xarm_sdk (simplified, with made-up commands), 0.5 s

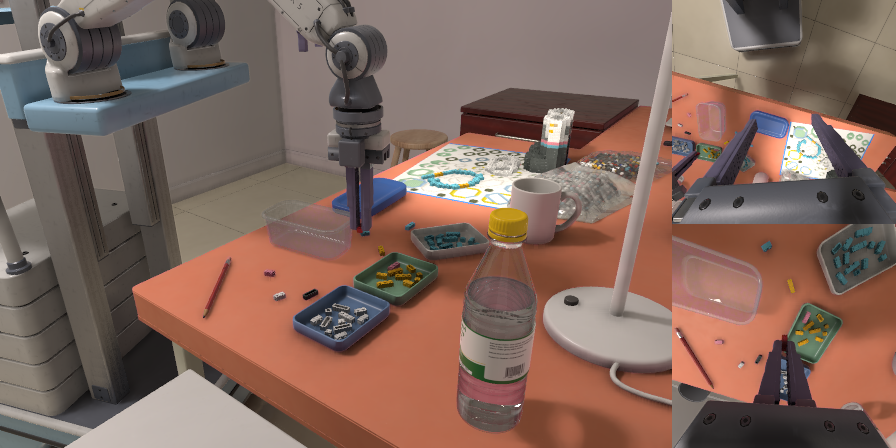R 811 -271 845, 1 0 -100, 100 -4 1, 7. L 597 110 1062, 0 0 -100, 0 100 0, 80. Camera 1021 -972 1173, -31 86 -41, 95 32 -4
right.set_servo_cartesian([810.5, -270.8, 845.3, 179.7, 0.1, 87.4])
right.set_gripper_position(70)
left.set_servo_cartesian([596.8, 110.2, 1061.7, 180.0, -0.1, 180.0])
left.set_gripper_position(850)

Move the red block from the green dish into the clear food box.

right.set_servo_cartesian([732.7, -209.8, 848.3, 179.9, 0.1, 111.0])
right.set_gripper_position(45)
left.set_servo_cartesian([596.6, 110.2, 1061.9, 180.0, 0.0, 180.0])
